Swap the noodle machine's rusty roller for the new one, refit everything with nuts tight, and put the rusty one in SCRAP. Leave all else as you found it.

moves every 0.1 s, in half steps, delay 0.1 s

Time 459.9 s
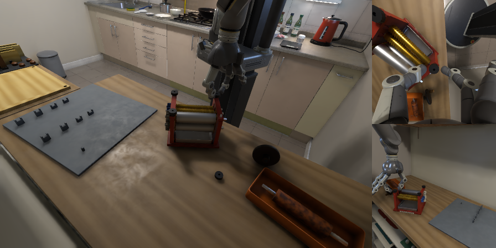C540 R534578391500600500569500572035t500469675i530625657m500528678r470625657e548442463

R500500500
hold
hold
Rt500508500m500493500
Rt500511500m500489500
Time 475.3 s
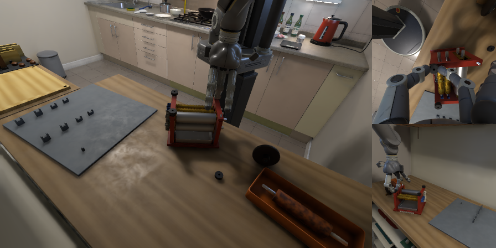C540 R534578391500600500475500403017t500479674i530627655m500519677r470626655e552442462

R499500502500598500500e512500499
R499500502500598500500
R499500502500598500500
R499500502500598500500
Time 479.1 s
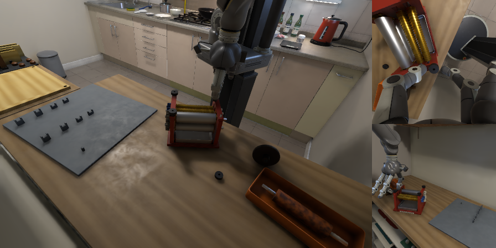C540 R534578391500600500526500597035t500470676i530625657m500528678r470625657e563444460

R500500500500404500500
R501500503500402500500
R501500503500402500500
R500500500500402500500
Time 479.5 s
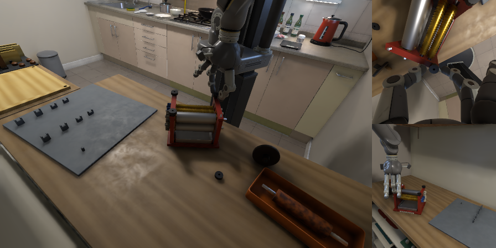C540 R534578391500600500454500589035t500470676i530625657m500528678r470625657e559443461

R500500500500402500500
R500500500500402500500
R500500500500402500500e496500498
R498498499500402500500
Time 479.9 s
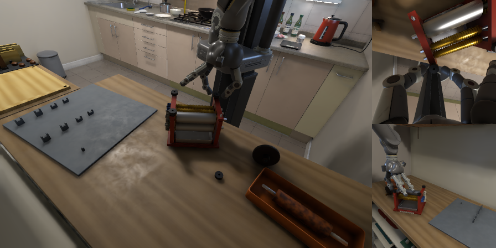C540 R534578391500600500405500532035t500470676i530625657m500528678r470625657e556443462

R500500500500402500500
R499500502500404500500
R499500502500402500500
R500498500500402500500
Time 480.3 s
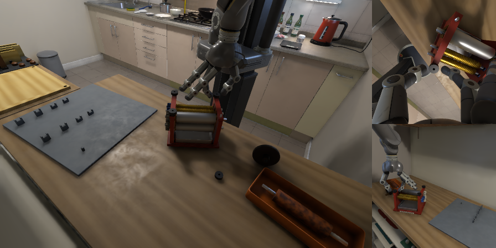C540 R534578391500600500410500457035t500470676i530625657m500528678r470625657e554442462

R500500500502402501500
R500500500502402501500
R500500500500402500500
R500500500500402500500
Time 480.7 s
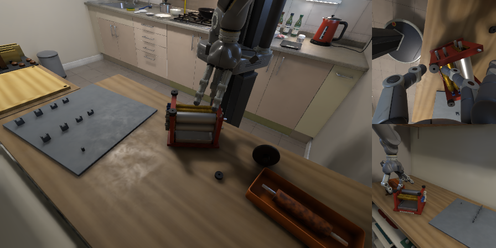C540 R534578391500600500465500406035t500470676i530625657m500528678r470625657e553442462

R499500502500402500500
R500500500501402498500
R500500500500404500500e501500498
R498500499500404500500
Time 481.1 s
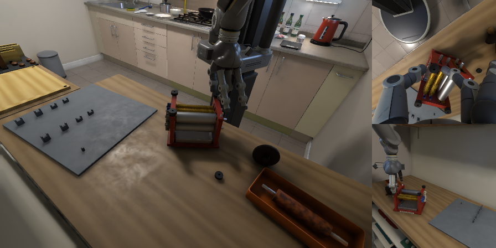C540 R534578392500600500540500408035t500470676i530625657m500528678r470625657e551442463

R500500500500402500500
R500500500500402500500
R499500502500402500500
R500500500500402500500
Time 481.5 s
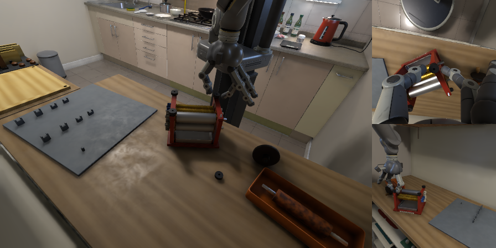C540 R534578391500600500592500461035t500470676i530625657m500528678r470625657e551442463

R500500500500402500500
R500500500500402500500
R500500500500406500500
R500500500500412500500
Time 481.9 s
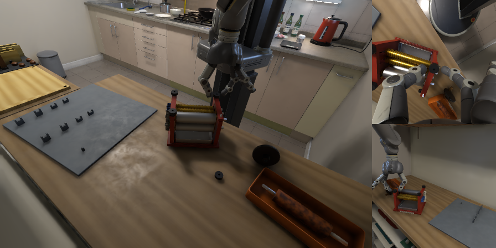C540 R534578391500600500593500536035t500470676i530625657m500528678r470625657e549442463

R500500500500428500500
R500500500500448500500
R500500500500470500500
R500500500500488500500
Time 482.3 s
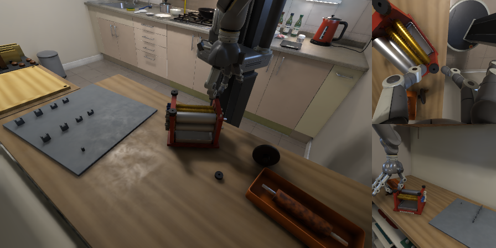C540 R534578391500600500560500580035t500470676i530625657m500528678r470625657e548442463

hold
hold
Rt500504500m500496500
Rm500495500
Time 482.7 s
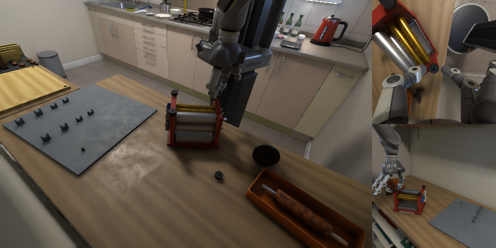C540 R534578391500600500556500583035t500470676i530625657m500528678r470625657e548442463

Rt500504500m500495500
Rt500504500m500495500
Rt500504500m500495500
Rt500504500m500495500
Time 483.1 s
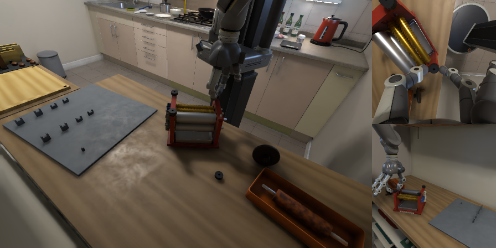C540 R534578391500600500556500583024t500474676i530625657m500522678r470625657e548442463

Rt500504500m500500499
Rt500504499i500499501m500492497
Rt500514495i500496504m500476490r500496503
Rt500524489i500493506m500461480r500493506
Rt500527487i500491507m500458477r500492506
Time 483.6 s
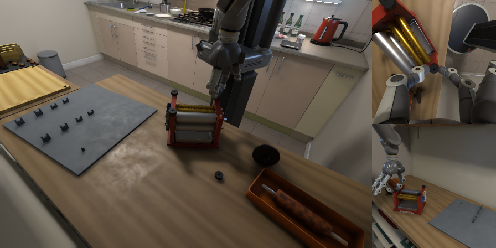C540 R534578391500600500556500583019t500477676i530624658m500520678r470624658e548442463

R498500499t500527487i500490507m500458477r500492506
Ri500493505m500459477r500492506
Rr500492505
Ri500501499r500492505
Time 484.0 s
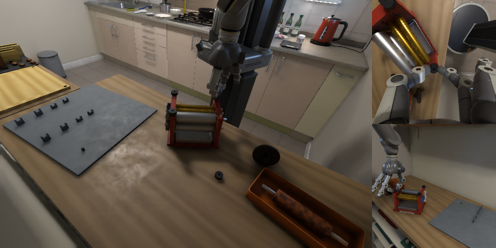C540 R534578391500600500556500583016t500479675i530608670m500518677r470614665e548442463

Ri500507496r500508494
Ri500507496r500515489
hold
Ri500509493r500510492
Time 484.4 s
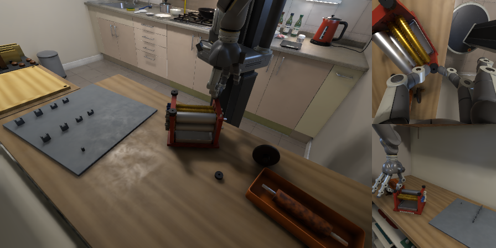C540 R534578391500600500556500583016t500479675i530610669m500518677r470617663e548442463

Ri500506495
Ri500506495
Ri500506495
hold
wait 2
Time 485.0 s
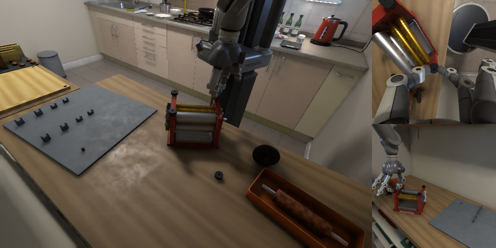C540 R534578391500600500556500583016t500479675i530616665m500518677r470626656e548442463

R498502499500516500500
R498502499499534502500e509500500
R498500499499556502500
R498500499500574500500
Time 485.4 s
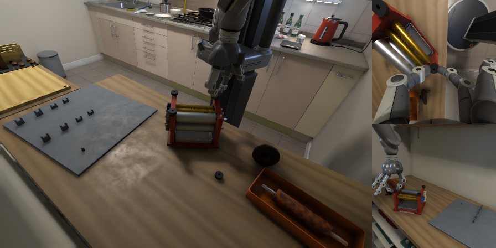C540 R534578391500600500570500572016t500479675i530616664m500518677r470626656e549442463

R497502501500588500500
R497502501500596500500
R497500501500598500500
R497502501500598500500
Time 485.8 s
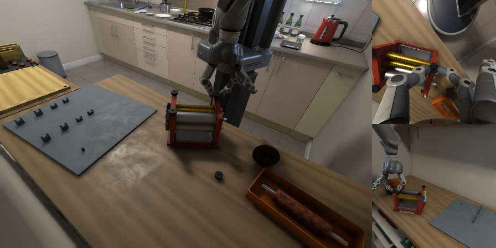C540 R534578391500600500599500511016t500479675i530616664m500518677r470626656e550442463

R497502501500598500500
R499500502500598500500
R499502502500598500500
R499502502500598500500e511500496
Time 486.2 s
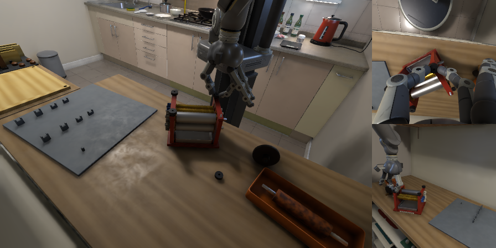C540 R534578391500600500579500439016t500479675i530616664m500518677r470626656e550442463

R499502502500598500500
R499502502500598500500
R499502502500598500500
R499502502500596500500
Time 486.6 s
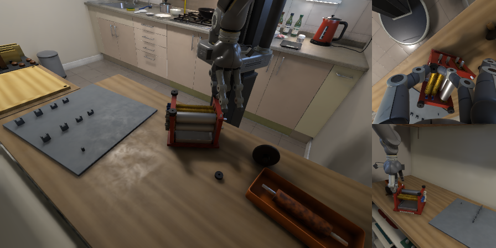C540 R534578391500600500515500401016t500479675i530616664m500518677r470626656e552442462

R499502502500596500500
R499502502500598500500
R499502502498598499500
R499502502498596499500e513502500
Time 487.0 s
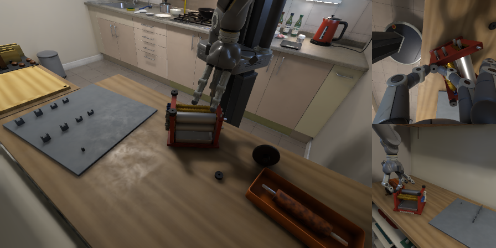C540 R534578391500600500443500418016t500479675i530616664m500518677r470626656e553442462

R499502502500596500500
R500502500500598500500
R499502502500598500500
R499502502500598500500
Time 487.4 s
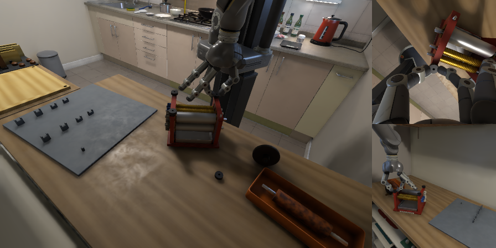C540 R534578391500600500402500479016t500479675i530616664m500518677r470626656e555442462

R500502500500598500500
R500502500500598500500
R500502500500596500500
R500504500500596500500e519504493
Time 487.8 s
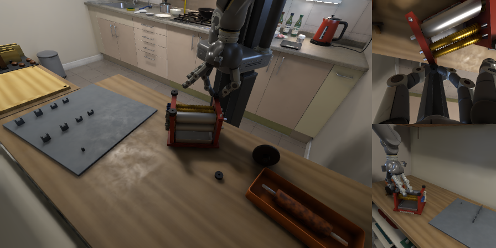C540 R534578391500600500415500553016t500479675i530616664m500518677r470626656e557443461

R500504500500590500500
R500504500500580500500
R500504500500562500500
R500504500502542501500
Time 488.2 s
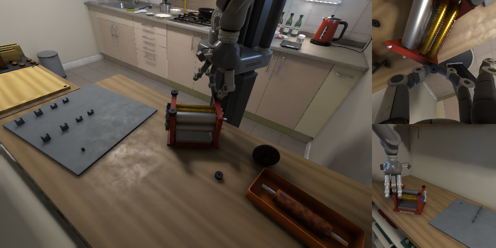C540 R534578392500600499464501593016t500479675i530616664m500518677r470626656e560443461

R500504500502522501500
hold
R500502500500502500500
hold
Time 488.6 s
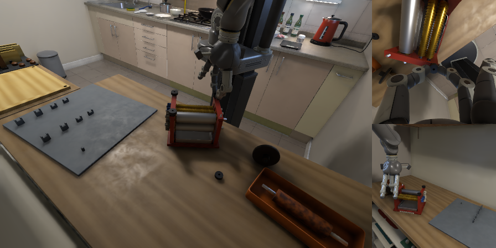C540 R534578392500600500477500597016t500479674i530616664m500518677r470626656e561443460

hold
R498504499500514500500
R498504499500526500500e496500498
R500504500500528500500
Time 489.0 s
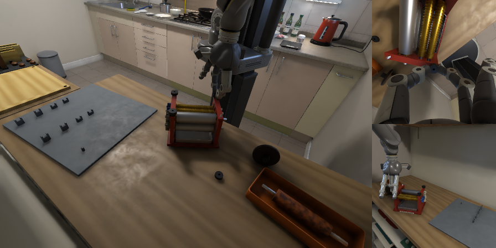C540 R534578391500600500484500599016t500479674i530616664m500518677r470626656e561443460

R500504500500528500500
R500504500500518500500
hold
hold
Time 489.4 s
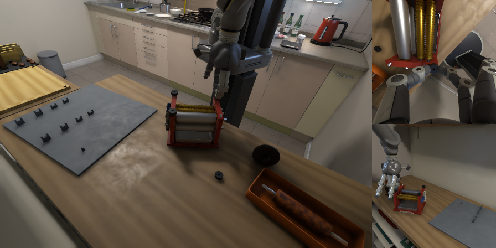C540 R534578392500600499499501600016t500479674i530616664m500518677r470626656e561443461

R498504499500510500500
R498504499500520500500
R500504500502522501500
R498504499502520501500
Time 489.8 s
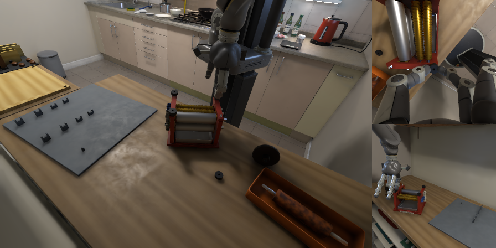C540 R534578392500600499507501600016t500479674i530616664m500518677r470626656e561443461

R498504499500512500500
hold
hold
R500504500501512498500
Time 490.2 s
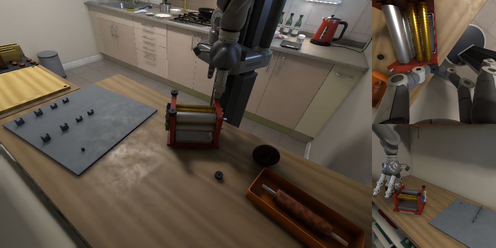C540 R534578391500600500513500599016t500479674i530616664m500518677r470626656e561443460

R500504500501520498500
R500504500500522500500
R500504500500520500500
R498504499500514500500
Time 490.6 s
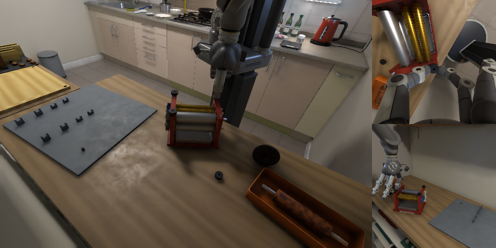C540 R534578392500600499525501597016t500479674i530616664m500518677r470626656e562443460

hold
hold
R500504500500512500500
R500504500500520500500
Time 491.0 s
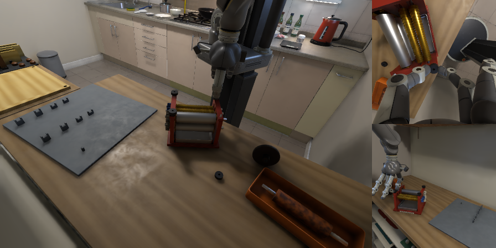C540 R534578392500600499529501596016t500479674i530616664m500518677r470626656e562443460

R500504500502522501500
R500504500503522499500
hold
R498504499500506500500
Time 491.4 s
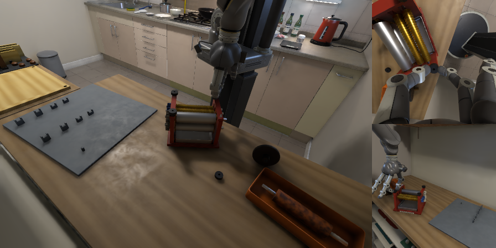C540 R534578392500600500541500591016t500479674i530616664m500518677r470626656e563444460

hold
R500504500500504500500
hold
Rt500519491i500505496m500468484
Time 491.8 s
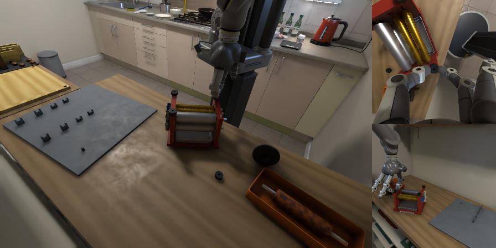C540 R534578392500600500542500591015t500480674i530616664m500518677r470626656e563444460

Rt500507498i500502499m500488496
Rt500499500i500499500m500501500
Rt500498500i500498502m500502500
Rt500497500i500498502m500502500
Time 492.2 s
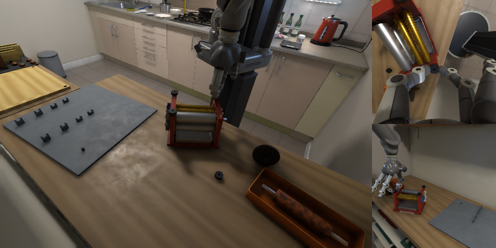C540 R533578391500600500542500591019t500478674i530617664m500521678r470626656e563444460

Rt500496500i500500501m500503500
Rt500492501i500503497m500506500r500499501
Rt500490501i500506495m500506500
Rt500494501i500507494m500504500
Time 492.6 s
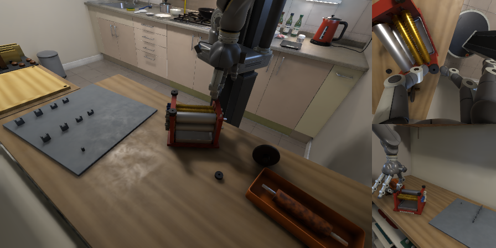C540 R534578391500600500543500590029t500473675i530617663m500525678r470626656e563444460

Rt500498501i500505495r500499501
R500498500i500503497
R500484500
R500468500
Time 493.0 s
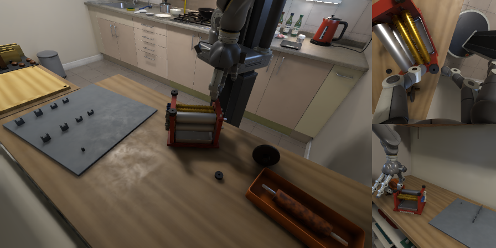C540 R534578391500600500543500590035t500469676i530623658m500528678r470625657e563444460

R499454502
R499448502
R500452500e480492535
R499462497e493496519
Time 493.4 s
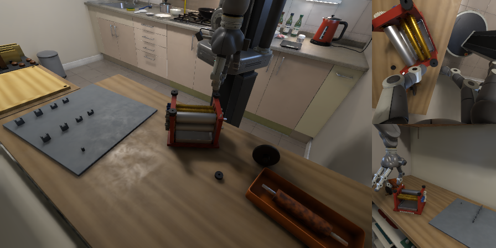C540 R533567392500600500543500590035t500470676i530624657m500528678r470625657e557441468

R501480498
R498494499501500498500
hold
hold
